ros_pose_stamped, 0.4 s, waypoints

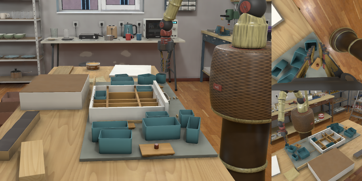R 196 -548 107, 0 -1 -100, -62 78 -1, 16. Base. Camera 1141 1201 509, -38 -89 -27, -92 39 0
pose: {position: {x: 0.1957, y: -0.5480, z: 0.1069}, orientation: {x: 0.329, y: -0.944, z: 0.004, w: 0.003}}
gripper: {position: 0.0160}
base: {forward: 0.0000, left: 0.0000, turn_left: 0.000}

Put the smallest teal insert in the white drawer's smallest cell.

pose: {position: {x: 0.1962, y: -0.5461, z: 0.0779}, orientation: {x: 0.330, y: -0.944, z: -0.001, w: 0.001}}
base: {forward: 0.0001, left: 0.0001, turn_left: 0.000}
